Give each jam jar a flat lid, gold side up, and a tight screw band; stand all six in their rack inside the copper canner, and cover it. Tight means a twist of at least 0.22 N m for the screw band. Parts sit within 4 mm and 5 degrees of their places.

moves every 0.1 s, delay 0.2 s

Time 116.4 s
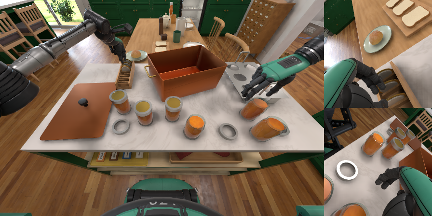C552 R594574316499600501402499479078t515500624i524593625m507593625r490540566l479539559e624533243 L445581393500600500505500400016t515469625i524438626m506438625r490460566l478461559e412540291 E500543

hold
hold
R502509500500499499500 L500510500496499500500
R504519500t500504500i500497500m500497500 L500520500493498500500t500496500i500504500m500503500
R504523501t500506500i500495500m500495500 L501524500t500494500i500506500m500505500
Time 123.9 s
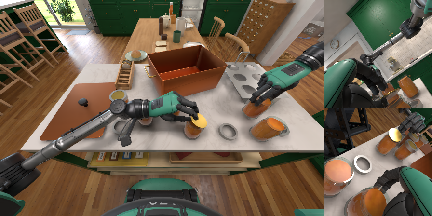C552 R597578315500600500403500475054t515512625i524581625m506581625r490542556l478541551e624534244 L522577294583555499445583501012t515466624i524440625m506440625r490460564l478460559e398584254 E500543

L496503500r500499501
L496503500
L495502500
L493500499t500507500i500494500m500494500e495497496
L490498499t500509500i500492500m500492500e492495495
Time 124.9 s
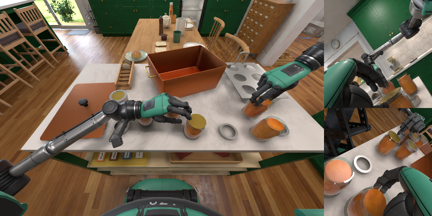C552 R597578315500600500403500475054t515512625i524581625m506581625r490542556l478541551e624534244 L516578294583555499445583500028t515475624i524432625m506432625r490460566l479461560e395583250 E500543

hold
R491498503 L492489511t500498500i500503500m500502500
R482499507e497498510 L483478524t500496500i500505500m500504500
R473500511e495498515 L475470535500499500500i500505500m500504500
R468500514e494498516 L472467541499497500500t500497500m500504500
R462500515e492499520 L468469546498494502500t500497500
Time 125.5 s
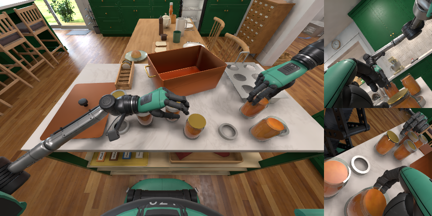C552 R591579318501600500403500475054t515512625i524581625m506581625r490542556l478541551e623534247 L510571303583555499445583500021t515472624i524436625m506435625r490460566l479461560e394580254 E500543

R460499517e490499523 L466474548496491504500t500499500i500502500m500501500l500500499
R461499516 L465481550494487506500t501494499i499504499m500503499r500500498l500499498
R465500514 L465489552492483507500t500501500i500501500m501500500r500501500l500500499e486472508
R471499511 L465497552490479509500t500496499i500502499m500502499r500500499
R478500509 L465504551489475510500t499501501i500498501m500499501r500500501l500500501
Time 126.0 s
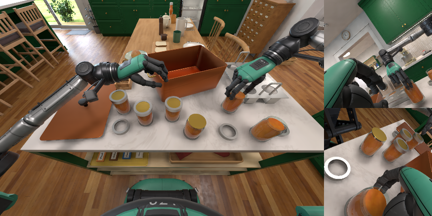C552 R571579327501600499403501475054t515512625i524581625m506581625r490542556l478541551e618533258 L493559329578562509440578482013t516467623i523440625m506439625r490460565l478461559e389568260 E500543

R488502505 L466510551488473512500t500498500i500501500m500501500
R496505501 L467515550488472513500t501494498i500503499m500503499r500499498l501500498
R500506499 L467516550488471513500t500501500i500499500m500499500r500500501l501500500
R500506499 L467517551488470513500r500500501
R500505500 L467517552487470513500
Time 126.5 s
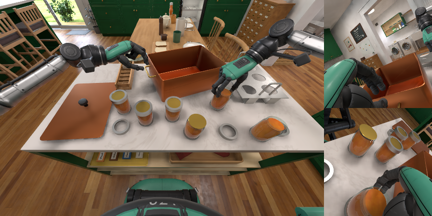C552 R565582329501600500403501475054t515512625i524581625m506581625r490542556l478541551e615534262 L475565356555580525444557440009t516464623i523441624m506440624r490459565l479461558e385552265 E500543

R500505500 L467517553487470513500t500502501
L467518553487470513500
R500503500t500525495i498487498m501488497 L468518553488471514500e532490534
Rt500509499i499496499m500496499 L470519553488472514500e540489536
Rt500499500i500501500m500501500 L472517550489473513500e547489536
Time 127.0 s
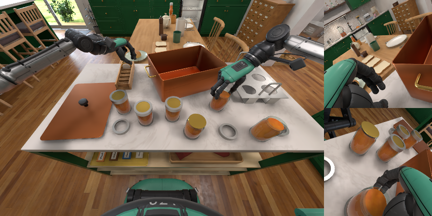C552 R565583330501600500403501475055t515512624i524581625m506582625r490542556l478541551e616535262 L456575384522595524475529407016t515469624i523438625m506438625r490460566l479461559e395545279 E500543

R501502500t500499500i500502500 L477515540490478511500
Rt500499500i500502500m500502500 L483511530493483508500
Rt500499500i500502500m500502500 L491506516496491505500
Rt500494500i500505500m500505500r500499501l500499501 L498503505499497503500
Rt500490500i500511500m500511500r500497503
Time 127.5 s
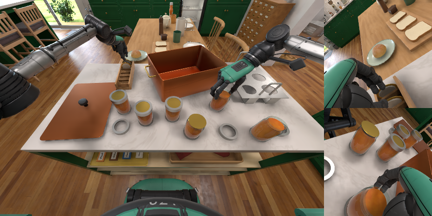C552 R565584329500600500403500475060t515509624i524584625m506585625r490542556l478541551e615535261 L444581402501599512506512401016t515469624i523438625m506438625r490460566l479461559e416540292 E500543

Rm500511500r500498506l500499504
Rt500496500i500504500m500505500
Rm500499500l501499506
Rm500498500r500500502 L501500500
Rr500500502l501499504 L502500500
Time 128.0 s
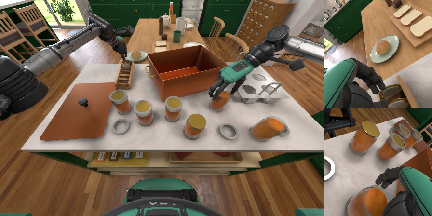C552 R566584329501600500403500475079t515500624i524594625m506595625r490540562l478540555e616535262 L445581402499599512506512401016t515469624i523438625m506438625r490460566l479461559e417540292 E500543

Rr500500502l500500502
Rr500500502
Rr500500502
hold
R501496500 L498505497502500500500
R501488500 L495514494505500500500
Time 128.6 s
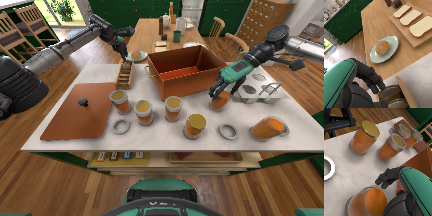C552 R565584329501600500403500475079t515500624i524594625m506594625r490540566l479539559e616535262 L445581402499599512506512401016t515469624i523438625m506438625r490460566l479461559e417540292 E500543

R500483500 L493521493506500500500t500495500i500505500m500504500
R499483500 L496522496
R499487500 L499517499t500495500i500505500m500505500
Lt500495500i500505500m500505500
Lt500495500i500505500m500505500
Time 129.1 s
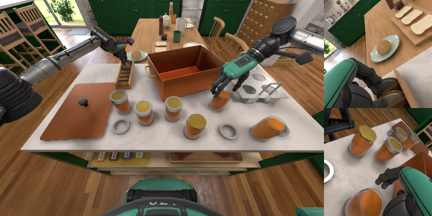C552 R566577330501600500403501475079t515500624i524594625m506594625r490540566l479539559e616533262 L443590401499598519505519402007t515464624i523443625m506442625r490460566l479461559e411546289 E500543

Lt500495500i500506500m500505500
R500500499 Lt500500499i500501500m500503500
Lt500494497i499503498m500502498r500500499
Lt501487495i498506497m499503497r500500497l500500498
Lt501483495i498507497m499505497
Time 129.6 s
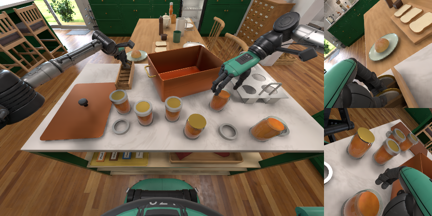C552 R566577330500600500403500475079t515500624i524594625m506594625r490540566l479539559e616533262 L443590401499598519505519402002t515463625i524446626m507446626r490460566l479461559e411546289 E500543

Lt502485495r500500497l501500497
L499499499i498508497m500506497r500500497
Lt502487495r500500497l501499498
L499499500r500500497l500500498
hold
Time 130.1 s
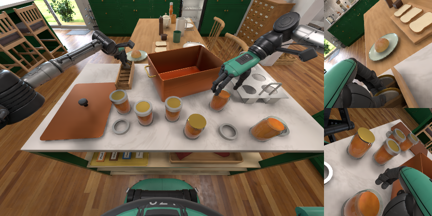C552 R566577329500600500403500475079t515500624i524594625m506594625r490540566l479539559e615533262 L443590401499598519505519402000t515460624i523446626m507445625r490460561l479460555e411546289 E500543

L500499500r500499497l500500498
R502498500 L500496500
R514489500 L500482498
R528478500e503491494 L502466496501500500500i499508497r500499498l500499498e494485500
R539469500 L512454489503501500500e489482496
R543465499 L524451481506502500500e486484494
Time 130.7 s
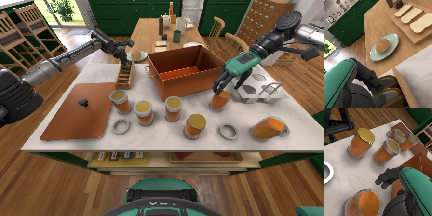C552 R571573329500600500403500475079t515500624i524594625m506594625r490540566l479539559e616532260 L443584400499598519506519402000t515460624i523446626m507446625r490459558l479460553e410543289 E500543

R538469499 L534454474508503499500r499499499l500499499
R529477500 L540459470509503499500
R516488501 L546467467510504499500
R506495500 L550474465510504499500
L552481463510504499500e500499500
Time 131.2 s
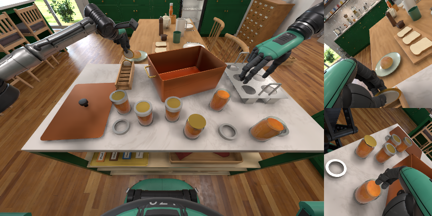C552 R588560329500600500403500475079t515500624i524594625m506594625r490540566l479539559e617528259 L458563389501595532502532405000t515460624i524446626m507445625r490458556l478458551e403538286 E500543

L553486462511504499500e504500503
L554492462511504499500e509504506
L555497462510504498500e515507509
L555499462510504498500e520507511
L555500462510504499500e525508512
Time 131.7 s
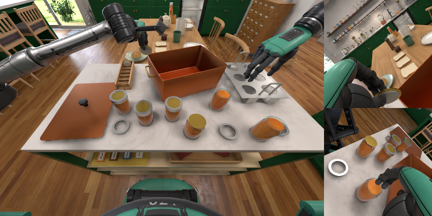C552 R588559329500600500403500475079t515500624i524594625m506594625r490540566l479539559e617528259 L485555371506587550496550413000t515460624i524446626m507445625r490458556l478458551e406539288 E500543

L555501462510504499500e530508513
L554501462510504499500e534507513
L554503462510504499500e538508513
L554505462511504499500e543508511
L554508463511504499500e546509508
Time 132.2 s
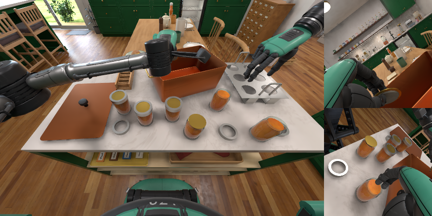C552 R588560329500600500403500475079t515500624i524594625m506594625r490540566l479539559e617528259 L516554349513575565492566426000t515460624i524446626m507445625r490458556l478458551e423543294 E500543

R500499500 L553511463511504499500e548509505
L552515463510504499500e550511502
L551519464510504499500e551512498
L549522466510504499500e548521492
L545523469510504499500e542534485
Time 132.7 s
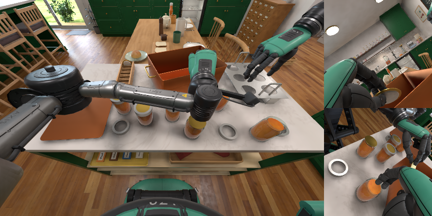C552 R588560329500600500403500475079t515500624i524594625m506594625r490540566l479539559e617528259 L544560330519561577488579440000t515460624i524446626m507445625r490458556l478458551e448549296 E500543

L536521474508503499500e532539481
L526517481506502500500e522534482
L513509490e511520489
L504503497501501500500
hold
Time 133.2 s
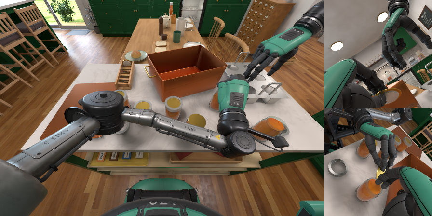C552 R588559329500600500403500475079t515500624i524594625m506594625r490540566l479539559e617528259 L561569318522551583487586451000t515460624i524446626m507445625r490458556l478458551e463564288 E500543

L499500500
hold
hold
L502504506501500499500e500507496
L504508511502500499500e499514492
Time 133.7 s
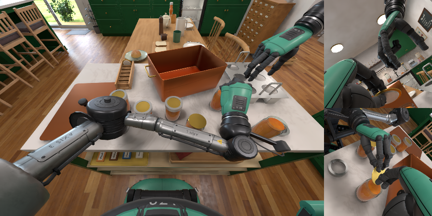C552 R588559329500600500403500475079t515500624i524594625m506594625r490540566l479539559e617528259 L561569318523550583487586452000t515460624i524446626m507445625r490458556l478458551e463564288 E500543

L504511513503500499500e499517490
L504511512e499516491
L503510509e500514492
L502508505501500500500t502490497i498506498m499505498e499511493
L500504502t501497499i499502499m500502499e499508494
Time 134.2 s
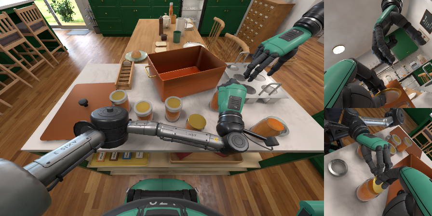C552 R588560329500600500403500475079t515500624i524594625m506594625r490540566l479539559e617528259 L563575324524547585488588454000t515460624i524446626m507445625r490458556l478458551e463572283 E500543

L500500501t500501500i500499500m500499500e499507496
Lt500501500m500498500e499504498
L500500500t500501500i500498500m500498500
Lt500502500i500497500m500498500
Lt500504500i500495500m500496500r500501501l500501501
